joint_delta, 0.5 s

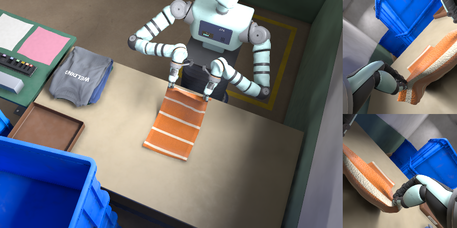R joints 56 47 -49 135 78 -130 124, 425 -117 1035, 12 0 -99, 99 -1 12, 0, tips 12 32 105, 18 41 105, 3 43 107. L joints 53 35 -46 131 79 -141 126, 425 79 1035, 12 0 -99, -99 1 -12, 0, tips 12 -33 104, 18 -41 105, 1 -43 105. Torso joints 301. Base. Camera 1431 193 2671, -45 -13 -88, -37 93 5

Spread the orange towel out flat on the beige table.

R449496444549480470564500t504533483i498484491m501486492 L440493448545496460567500t505471485i498520489m503509495 T501 B500500500
